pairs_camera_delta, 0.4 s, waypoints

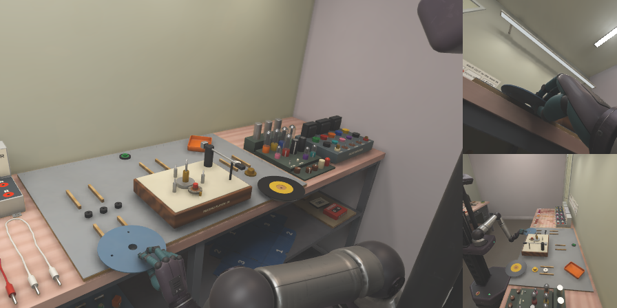R -219 256 870, -70 -36 61, 10 -91 -41, 0, tips 14 34 124, 22 48 124, 3 46 123, -10 43 56, -22 42 50. Base. Camera 637, 11 -91 -41

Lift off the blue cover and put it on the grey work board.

position x=-1 y=+8 z=+4 rotation rx=+0.4 ry=-0.1 rz=+0.3 thumb thumb_x=-1 thumb_y=+15 thumb_z=-5 index index_x=-1 index_y=-4 index_z=-1 middle middle_x=+2 middle_y=-5 middle_z=-2 ring ring_x=+0 ring_y=+0 ring_z=+0 little little_x=+0 little_y=+0 little_z=+0 | base forward=+0 left=+0 turn_left=+0.0
